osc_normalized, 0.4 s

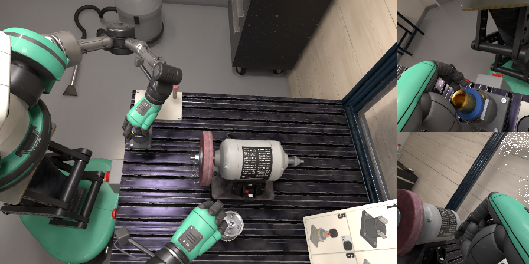R 621 -83 230, 32 62 -71, 42 58 70, 0, tips 21 44 80, 17 48 125, 6 44 75, -10 40 66, -22 39 60. L 369 156 78, -2 1 -100, 56 83 0, 60, tips 14 -9 124, 24 -84 125, 6 -84 125, -10 -41 63, -22 -40 58. Base. Camera 570 -249 893, -2 47 -88, 98 19 8

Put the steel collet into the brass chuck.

[0.000, 0.000, 0.000, 0.000, 0.000, 0.000, 1.00, 0.000, 0.000, 0.000, 0.000, 0.000, 0.000, 0.000, 0.000, 0.000, 0.000, 0.000, 0.000, 0.000, 0.000, 0.000, 0.029, 0.211, 0.276, -0.002, -0.002, 0.028, -0.25, 0.000, 0.000, 0.000, 0.000, 0.000, 0.000, 0.000, 0.000, 0.000, 0.001, 0.001, 0.018, 0.000, 0.000, 0.000, 0.000, 0.000, 0.000]
